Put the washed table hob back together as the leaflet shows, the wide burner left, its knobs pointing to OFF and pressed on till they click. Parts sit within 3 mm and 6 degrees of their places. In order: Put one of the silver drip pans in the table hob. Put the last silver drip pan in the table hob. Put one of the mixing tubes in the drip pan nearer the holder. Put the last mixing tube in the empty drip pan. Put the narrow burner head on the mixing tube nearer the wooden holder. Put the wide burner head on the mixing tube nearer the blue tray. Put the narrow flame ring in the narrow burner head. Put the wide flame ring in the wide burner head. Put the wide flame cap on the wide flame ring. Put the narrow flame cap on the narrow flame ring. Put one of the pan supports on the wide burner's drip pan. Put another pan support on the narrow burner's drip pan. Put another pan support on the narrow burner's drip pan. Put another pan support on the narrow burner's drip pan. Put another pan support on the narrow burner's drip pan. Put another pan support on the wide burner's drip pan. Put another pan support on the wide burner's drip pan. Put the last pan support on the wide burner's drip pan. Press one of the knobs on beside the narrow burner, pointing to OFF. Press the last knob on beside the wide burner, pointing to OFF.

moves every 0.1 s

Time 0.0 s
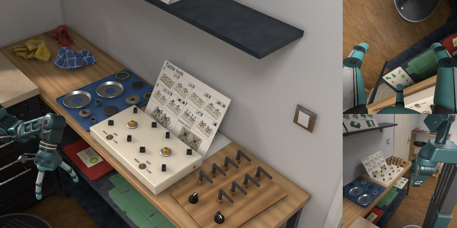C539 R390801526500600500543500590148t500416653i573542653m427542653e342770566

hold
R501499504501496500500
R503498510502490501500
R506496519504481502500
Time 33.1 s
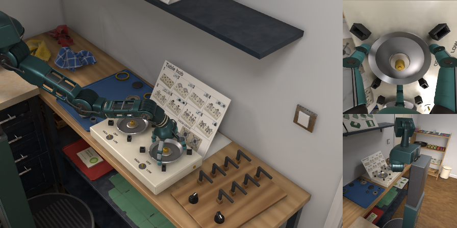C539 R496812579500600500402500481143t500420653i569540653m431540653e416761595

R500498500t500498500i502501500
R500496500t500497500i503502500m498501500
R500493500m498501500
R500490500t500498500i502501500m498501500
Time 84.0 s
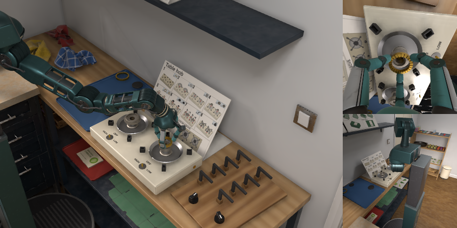C539 R497798579500600500404500473052t500468652i531518652m469518653e418756594

Ri485496496m515495496
Ri485496496m515495496
Ri485496496m515495496
R500500501i485496496m515495496
R501503502i485496496m515495496
R501508502i485496496m515495496
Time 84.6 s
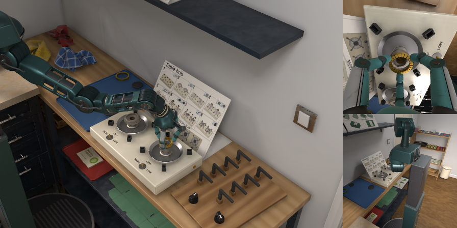C539 R497799579500600500404500473052t500468652i531518652m469518653e418756594

R501510502i485496496m515495496
R500509501i485496496m515495496
R500505500i485496496m516495495
Ri485496496m516495495
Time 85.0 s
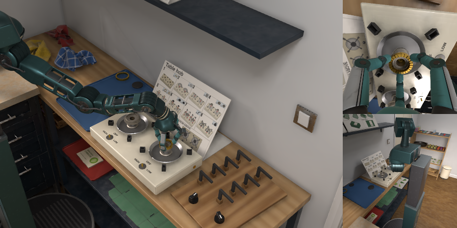C539 R497802579500600500404500473052t500468652i531518652m469518652e418757594

Ri485496496m515495496
Ri485496496m514496496
R500501500t500508497i488497497m511497497
R500500500t500503499i496499499m504499499
Rt500499500i501500500m499500500
R500499500t500499500i501501500
Rt500498500i502501500m499501500
R500498500t500498500i502501500m498501500
R499497501t500493500i505503500m495503500
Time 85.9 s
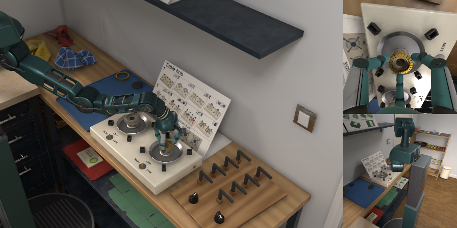C539 R497802579500600500404500473057t500466652i533519652m467519653e418757594

R497491504t500488500i509505500m491505500
R493487508500499500500t500486500i510506500m490506500
R485488516500498500500m493504500
R476493524500497500500
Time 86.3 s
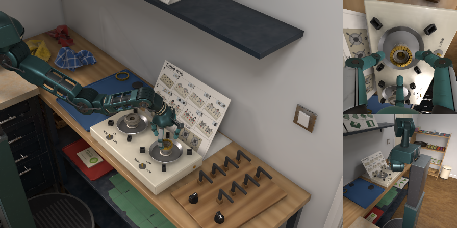C539 R494798583501600500404501472081t500452652i542524652m457525653e416760596

R468497532500496501500
R464498537500496501500
R462499543500495501500
R462500546500494501500
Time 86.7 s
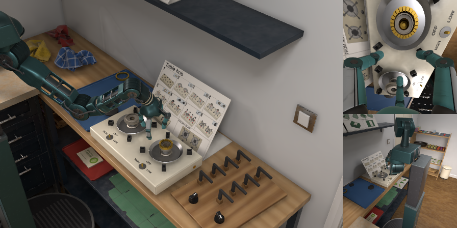C539 R480797597501600500406501466084t500450652i544525652m457525653e408774603

R464501552500492501500
R467501558500491501500
R471500562501490501500
R474500564501489501500
